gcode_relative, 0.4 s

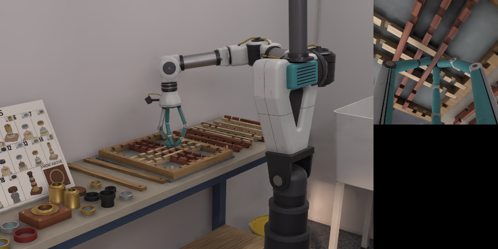R 564 -87 40, -8 1 -100, 2 -100 -1, 12, tips 0 -17 199, 6 7 197, -9 7 198. Base. Camera -865 1458 689, 64 -72 -26, -75 -66 0

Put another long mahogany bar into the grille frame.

G91 G1 X-0.2 Y-3.2 Z23.6 A-0.4 B-1.7 C0.0 S16.3
M100 (index) 2.0 0.1 1.1
